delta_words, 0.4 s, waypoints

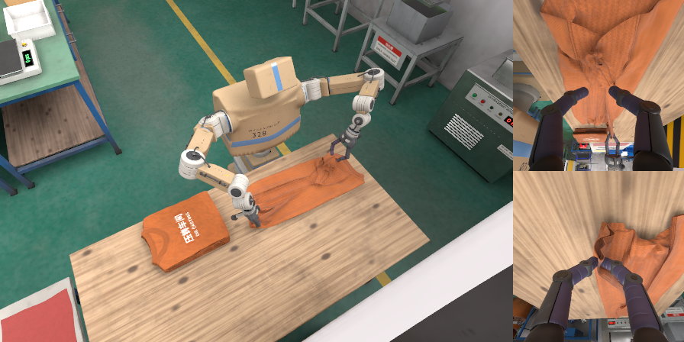R 19 1289 585, 27 96 8, -28 0 96, 0, tips 0 -7 148, 0 9 149. L 412 1237 914, -32 93 -20, 54 0 -84, 31, tips 0 24 146, 0 -23 146. Base. Camera 2178, 1 83 55, 100 -1 0

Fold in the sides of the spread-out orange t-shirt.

R right 17 up 2 near 37 cw 5t500537473i500450458 L right 0 close 1i500500500 B500500500
